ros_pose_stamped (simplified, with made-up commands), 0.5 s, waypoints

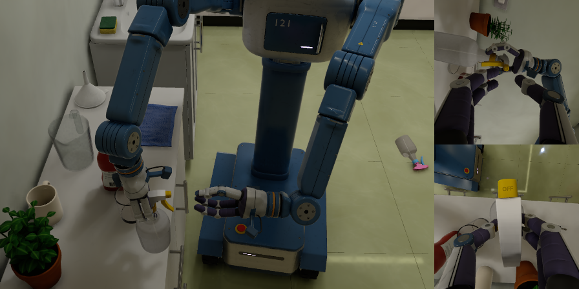R 651 -300 150, -4 16 -99, 97 25 0, 18, tips 0 -17 146, 12 19 147, -12 16 146. L 638 -173 195, 11 -99 7, 20 9 98, 27, tips 0 23 145, 12 -21 146, -12 -22 146. Camera 1274 -54 1013, -70 -10 -70, -15 99 2
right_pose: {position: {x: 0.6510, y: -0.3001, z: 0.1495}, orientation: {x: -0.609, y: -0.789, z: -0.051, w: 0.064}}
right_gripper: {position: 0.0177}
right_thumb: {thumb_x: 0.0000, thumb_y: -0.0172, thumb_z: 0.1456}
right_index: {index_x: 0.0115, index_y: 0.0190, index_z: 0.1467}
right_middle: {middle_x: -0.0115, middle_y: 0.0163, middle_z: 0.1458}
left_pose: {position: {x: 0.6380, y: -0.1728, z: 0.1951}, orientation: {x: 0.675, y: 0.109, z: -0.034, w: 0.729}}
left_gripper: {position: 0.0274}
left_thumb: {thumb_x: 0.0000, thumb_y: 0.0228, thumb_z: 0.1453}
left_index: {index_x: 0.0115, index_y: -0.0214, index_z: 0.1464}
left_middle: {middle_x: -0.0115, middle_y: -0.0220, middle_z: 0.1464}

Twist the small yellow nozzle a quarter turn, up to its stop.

right_pose: {position: {x: 0.6528, y: -0.3141, z: 0.1447}, orientation: {x: -0.574, y: -0.812, z: -0.061, w: 0.085}}
right_gripper: {position: 0.0028}
right_thumb: {thumb_x: 0.0000, thumb_y: -0.0042, thumb_z: 0.1406}
right_index: {index_x: 0.0115, index_y: 0.0068, index_z: 0.1424}
right_middle: {middle_x: -0.0115, middle_y: 0.0076, middle_z: 0.1435}
left_pose: {position: {x: 0.6355, y: -0.1640, z: 0.1927}, orientation: {x: 0.675, y: 0.110, z: -0.037, w: 0.729}}
left_gripper: {position: 0.0279}
left_thumb: {thumb_x: 0.0000, thumb_y: 0.0230, thumb_z: 0.1453}
left_index: {index_x: 0.0115, index_y: -0.0219, index_z: 0.1464}
left_middle: {middle_x: -0.0115, middle_y: -0.0224, middle_z: 0.1463}
